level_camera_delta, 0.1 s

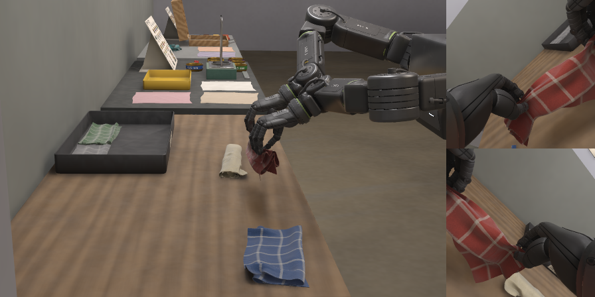R 93 416 1627, -29 96 -1, -95 -29 -5, 0, tips 13 36 102, 18 49 105, 3 48 105, -11 45 103, -23 45 91. L 99 416 1462, -29 96 -1, 96 29 1, 1, tips 14 -35 103, 18 -50 105, 4 -49 105, -11 -45 103, -23 -46 92. Base. Camera 570, 0 27 96, 100 -1 0

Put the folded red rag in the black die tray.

R498482505500500500499t502514494i499489496m500495498r500499500l500500500 L499482505500500500499t500486494i499511496m500504498r500501499l500500500 B500500500
